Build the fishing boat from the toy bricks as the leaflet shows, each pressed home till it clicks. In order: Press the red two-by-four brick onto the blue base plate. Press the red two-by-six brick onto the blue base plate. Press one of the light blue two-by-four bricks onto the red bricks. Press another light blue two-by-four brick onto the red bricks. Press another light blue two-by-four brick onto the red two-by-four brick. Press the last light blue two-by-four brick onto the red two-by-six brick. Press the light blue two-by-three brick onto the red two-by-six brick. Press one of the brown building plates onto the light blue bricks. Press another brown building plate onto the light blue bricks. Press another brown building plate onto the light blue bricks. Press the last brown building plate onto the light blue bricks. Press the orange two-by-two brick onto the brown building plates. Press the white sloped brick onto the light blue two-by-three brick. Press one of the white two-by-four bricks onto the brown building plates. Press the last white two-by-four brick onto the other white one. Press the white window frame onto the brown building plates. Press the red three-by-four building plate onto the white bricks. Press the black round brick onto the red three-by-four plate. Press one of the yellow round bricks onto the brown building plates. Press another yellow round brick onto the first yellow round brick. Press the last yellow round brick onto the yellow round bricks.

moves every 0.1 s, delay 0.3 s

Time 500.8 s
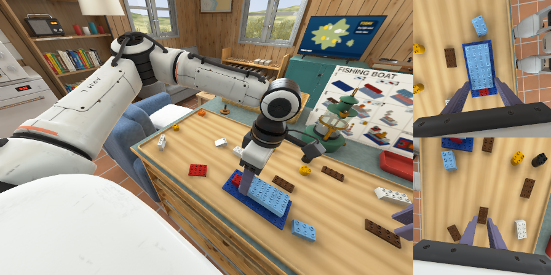C541 R616592279500600500563500578029e622517205 L536593309500600500438500421073e466516336

L533502468500491500500
L534505467500491500500
L533505467499492499500e537500478
L529505471500493499500
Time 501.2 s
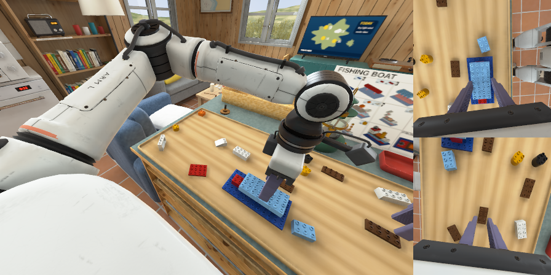C541 R616593279500600500563500578029e622517205 L546589299500600501446500416045e479512331

L524505476500494499500
L517505483500496499500
L510504491500498499500
L504502496
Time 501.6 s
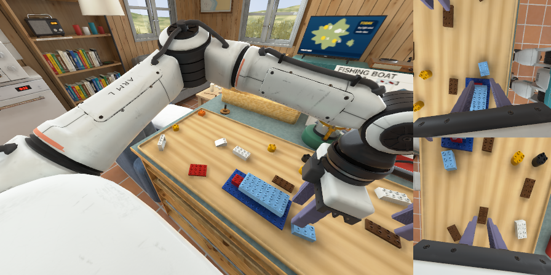C541 R616592279500600500563500578029e622516205 L560591286499600501457500410045e496512321

L501501499
hold
hold
hold
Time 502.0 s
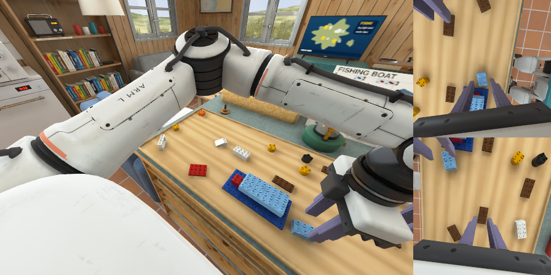C541 R616592279500600500563500578029e622516205 L565592280499600501461500408045e501514317

L499508500500499500500
L499517501
L499523501
L500524500e502508501
L500519500
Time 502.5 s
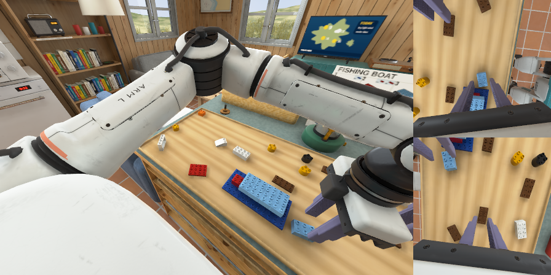C541 R616592279500600500563500578029e622517205 L565594280500600500461500408045e501515317

L500511500
L500505500
L500502500
hold
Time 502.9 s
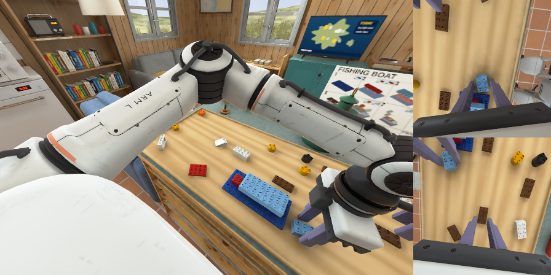C541 R616592279500600500563500578029e622517205 L565603281500600500461500408045e502519318

L500500500500500500470
hold
hold
hold
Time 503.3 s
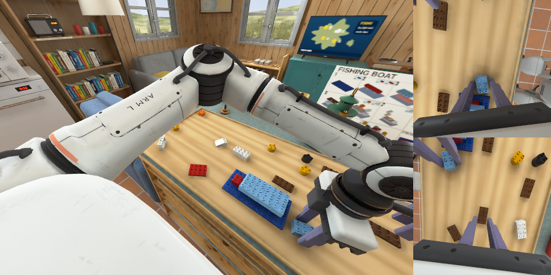C541 R616592279500600500563500578029e622517205 L565605281500600500461500408045e503519318

hold
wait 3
L500492500
L499482501
L497471503500502500500
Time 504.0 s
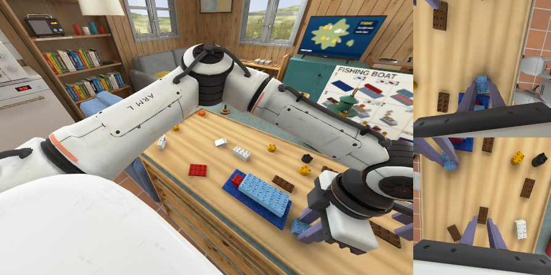C541 R616592279500600500563500578029e622517205 L565605281500600500461500408030e503519318

L494464505500503500500
L487466512499504500500e482482508
L479473520499505501500
L472482527500506501500
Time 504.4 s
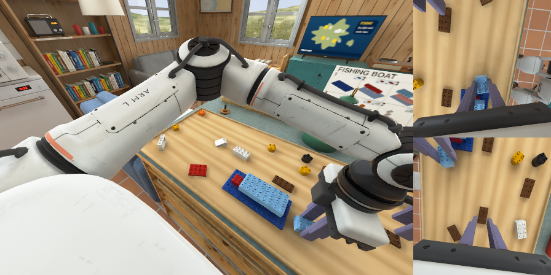C541 R616592279500600500563500578029e622517205 L565597281500600500460500408030e501516318

L466490532500507501500
L464495534500507500500e458499521
L463499535500506500500e458501518
L463501535500506501500e457504516
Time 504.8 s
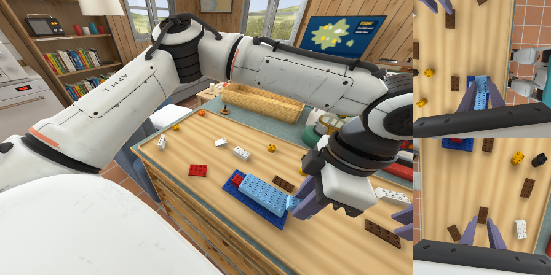C541 R616593279500600500563500578029e622517205 L556585289500600500453500412030e490510324

L464504534500506501500
L466509532501506501500
L470514528501506501500
L481518518
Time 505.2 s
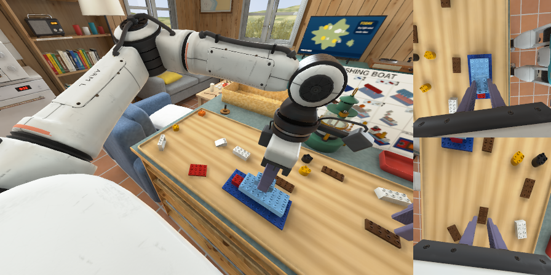C541 R616592279500600500563500578029e622517205 L540584305501600499445500417030e470511333

L491520508500501501500
L498516503
L500510501
L500505500
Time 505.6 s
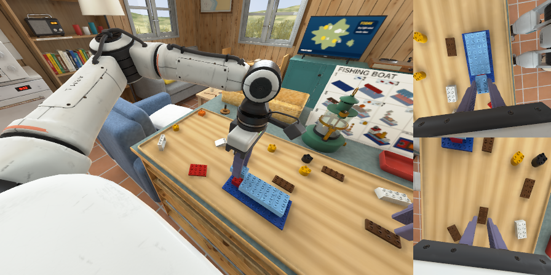C541 R616592279500600500563500578029e622517205 L527590316500600500438500421030e455517337

hold
hold
hold
hold
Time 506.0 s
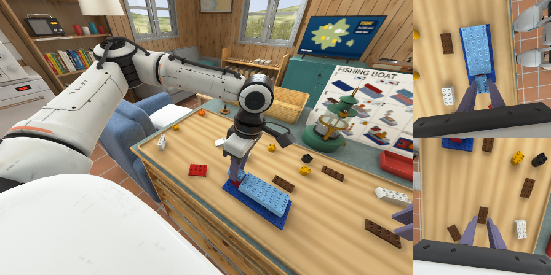C541 R616592279500600500563500578029e622517205 L526595317499600500438500422030e455519338

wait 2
R500508501500501500500 L502504499e501498500
R500516502500502500500 L503507498
R501522501 L503507498
R501523500500501500500 L501505499500500499500
R500518500 L500502500
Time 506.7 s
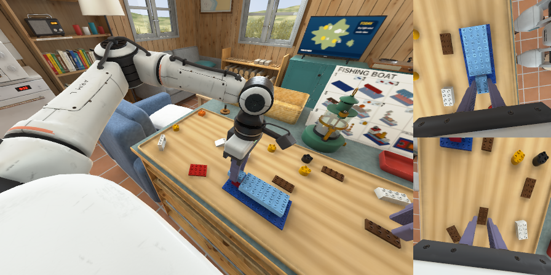C541 R616595280500600500564500577029e622517205 L527596317500600500438500421030e455519338

R500511500500500500483 L499501501
R499505501
L499501500
R500501500
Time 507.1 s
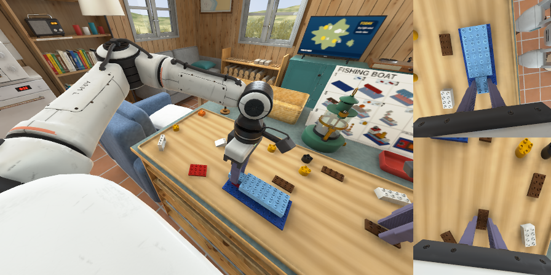C541 R616604280500600500565500576029e623521206 L527598316500600500438500422030e456520338

L500502500
L500507500
L500513500
L500512500
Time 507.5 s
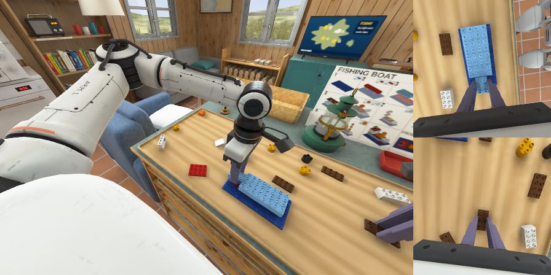C541 R616604280500600500565500576024e623521207 L527598317501600500438501421030e455520338

hold
L500506500
L500502500
L500501500
hold
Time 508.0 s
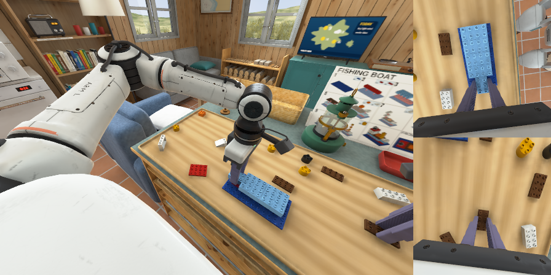C541 R616604280500600500565500576024e623521207 L527599317500600500438501421030e456521339

hold
L500501500500500500511
hold
hold
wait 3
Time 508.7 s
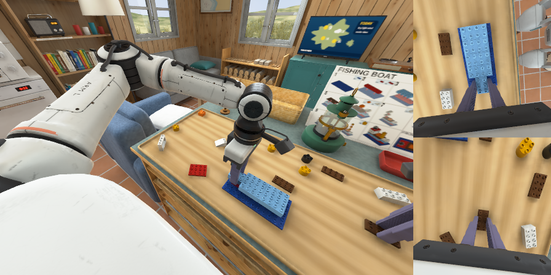C541 R616604280500600500565500576024e623521207 L527598317500600500438501421030e456520338

R499497500 L501495500
R498490501 L501488500
R488484503 L499481503
R473481506e495487508 L497477510500501500500
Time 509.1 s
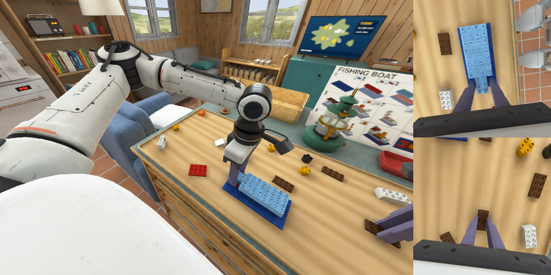C541 R616604280500600500565500576024e623521207 L527599316500600500438500421041e456521338

R462482509e493486514 L494478521500502500488
R455485510500499500500e491486519 L491484534500502501500
R452488511 L489490544500502501500
R451489511 L487492547500503500500e483502500
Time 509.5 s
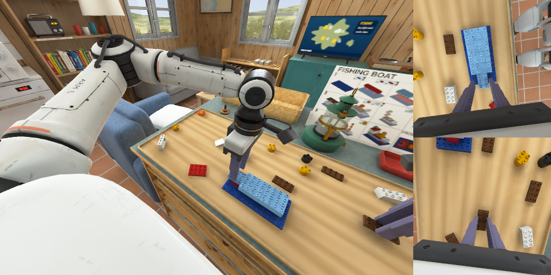C541 R610598281500600500565500576024e622518208 L527591318501600500438501422041e454518338

R450490511500499501500 L488493544e486500499
R451490511 L489494539500502500500e491499499
R451489511 L492495531e495501500
R451490511500499500500 L495497521501501500500
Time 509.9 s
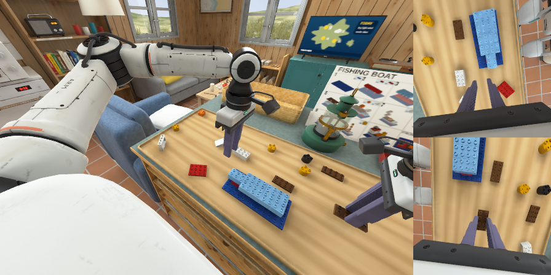C541 R590592286501600500564499577024e617512217 L522585336500600500435500424029e447518337

R451491511 L497499511
R452493511
R459498509500499501500 L500500501
R470503507
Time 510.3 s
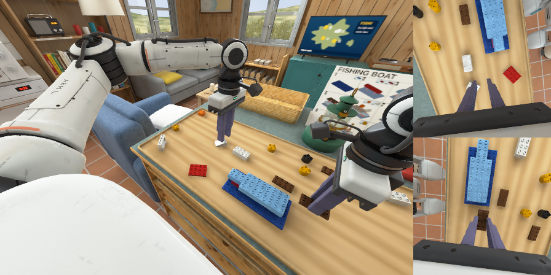C541 R568588290501600500563499578024e609507230 L518583350500600499433500426029e444518337

R483507504
R493509501
R499508500
hold
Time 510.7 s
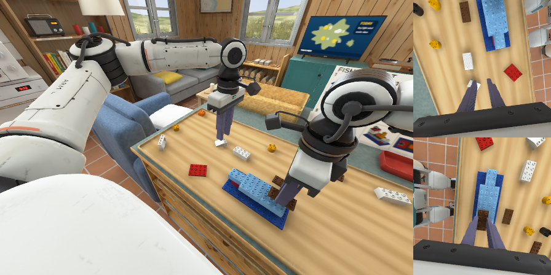C541 R550587294501600500562500578024e600506240 L518583351500600500433500426029e444518337

hold
hold
hold
hold
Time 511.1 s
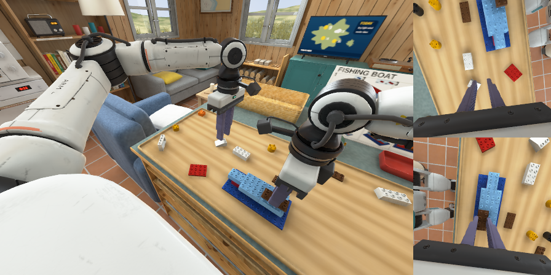C541 R548589295500600500562500578024e599507242 L518583351500600500433500426029e444518337

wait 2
R500504500e499498500
R499507500
R498506501
R499504501
R500502499
R501501498
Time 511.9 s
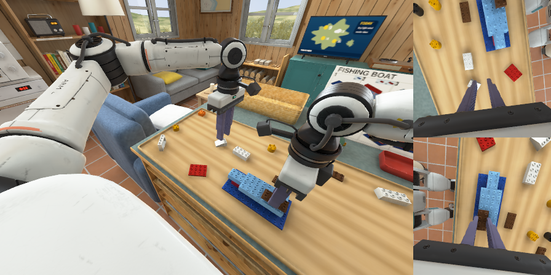C541 R548591295500600500562500578024e599507242 L518583351500600500433500426029e444518337

R501501499
R501501501
hold
R500502500
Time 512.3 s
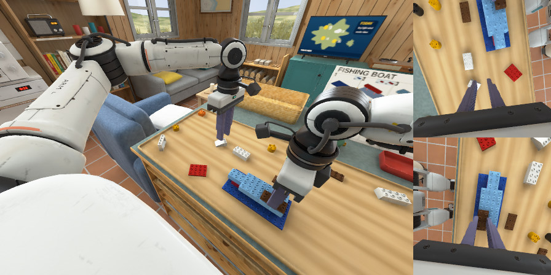C541 R548592295500600500562500578024e599507242 L518583351500600500433500426029e444518337

R500508500
R500514500
R500515500
hold
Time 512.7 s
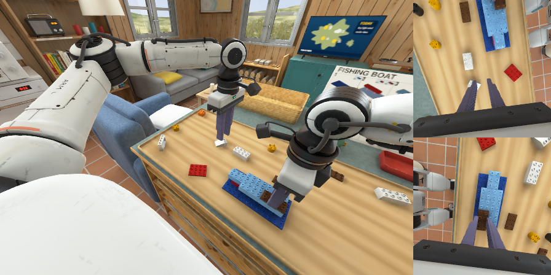C541 R548592295500600500562500578024e599507242 L518583351500600500433500426029e444518337

R500507500
R500501500
R500500500
hold
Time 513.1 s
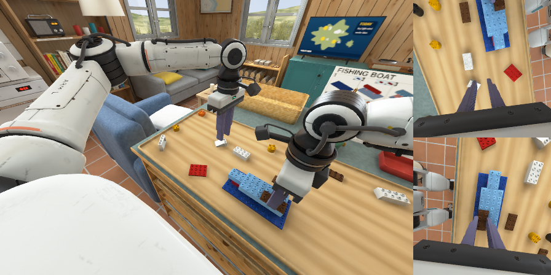C541 R548593295500600500562499578024e599508243 L518583351500600500433500426029e444519338

hold
hold
hold
R500499500500500500510
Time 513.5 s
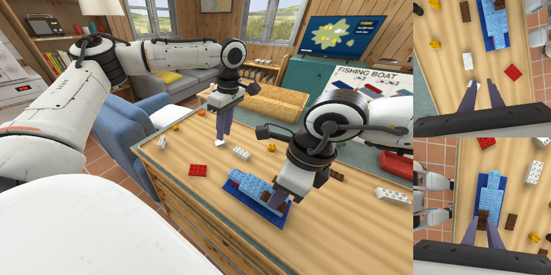C541 R548593295500600500562500578024e599508243 L518583351500600500433500426029e444518337

R500499500500500500508
hold
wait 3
R500499500
R501494499
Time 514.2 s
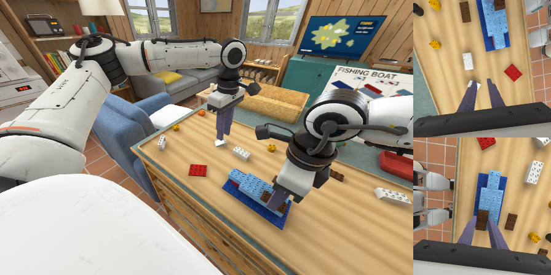C541 R548593295500600500562500578034e599508243 L518583351500600500433500426029e444518337

R504489497500501500529 L501500499
R515489489500505500500 L507501495
R526492482500511500500 L515503489
R535497476500515500500 L527505481
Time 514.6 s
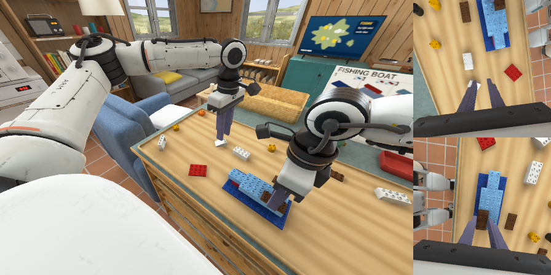C541 R548592295500600500562500578032e599507242 L518583351500600500433500426029e444518337

R539500474500516500500e523497462 L535506474
R540502473500517500500e522499460 L540507470e538497497
R539502472499517500500e520502460 L541508470e540497495
R539503472499517500500e518504460 L541508470e541500493
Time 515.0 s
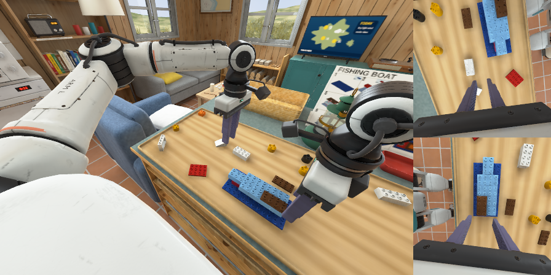C541 R559588287500600501573499568061e607505232 L525584346500600500433500426029e450518338

R540504473499517500500e516506459 L541508470e541502491
R540504473499517500500 L541508470e541502488
R540503473499517500500 L540508470e541502485
R539503472499517499500 L537507473
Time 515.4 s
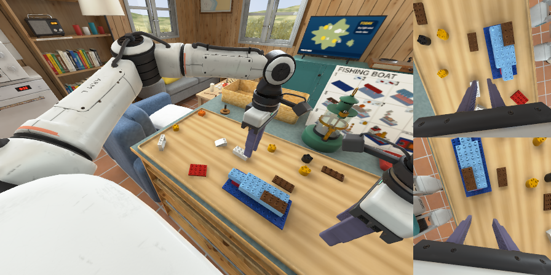C541 R576589275500600501588500547061e616506213 L543588333500600500433500426029e468518336

R540503473500517499500 L532506477
R540503473500517499500 L523505483
R539504473499517500500 L514503490
R535503476499515500500e499511470 L506501496
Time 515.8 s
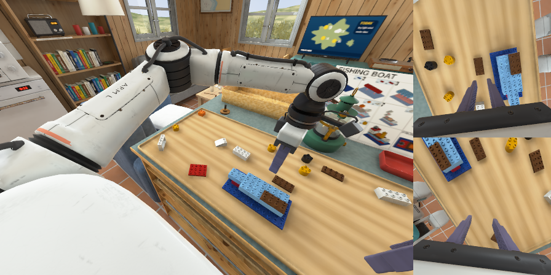C541 R594591263500600500597500522061e621510194 L560591320500600500433500426029e486519329

R530502480499513499500
R521502485499509499500 L500500500
R513501491500506499500
R506500496
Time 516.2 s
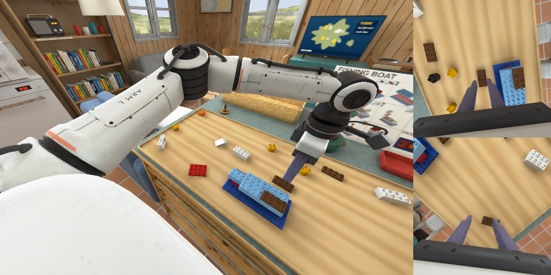C541 R611592252499600500600501497061e622517178 L567593315500600500433500426029e493521326

hold
R500500500
hold
hold
